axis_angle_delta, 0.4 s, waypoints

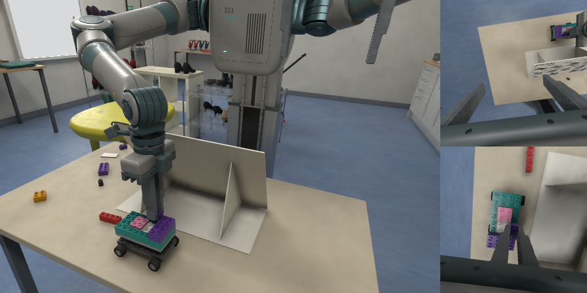R 654 -20 846, 0 0 -100, -100 0 0, 15. L 551 286 1215, 0 0 -100, 0 -100 0, 128. Base. Camera 1050 301 1249, -84 -34 -42, -39 92 3

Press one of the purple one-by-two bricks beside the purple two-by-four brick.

right position: 0.0 0.0 -0.8; rotation: 0.19 -0.91 0.36 0.1; gripper: 0.0
left position: 0.0 0.0 0.0
base: 0.0 0.0 0.0
